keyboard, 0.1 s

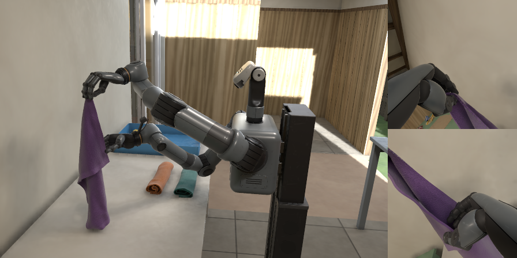R -337 483 1231, -37 21 -90, -92 0 38, 19, tips 17 28 123, 25 64 125, 6 64 125, -14 65 121. L -376 270 1213, -46 77 -45, 56 64 53, 0, tips 17 -46 120, 25 -58 124, 6 -59 125, -13 -52 121. Base. Camera 1605, 1 30 95, 100 -3 0

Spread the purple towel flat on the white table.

R> x9 thumb 0 -5 0 index 1 -2 0 middle 0 -1 0
